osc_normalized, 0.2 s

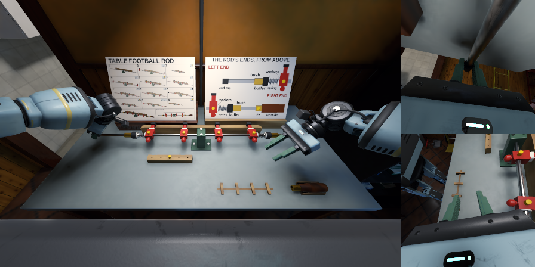R 395 -257 1038, -18 74 -65, 97 25 2, 40. L 538 485 978, 1 64 -76, -100 0 -1, 19. Base. Head 0 46. Camera 111 2 1430, 69 0 -72, 0 -100 0

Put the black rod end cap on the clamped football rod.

[0.000, 0.000, 0.000, 0.000, 0.000, 0.000, 0.28, 0.000, 0.011, 0.000, 0.000, 0.000, 0.000, 1.00, 0.000, 0.000, 0.000, 0.000, 0.000]
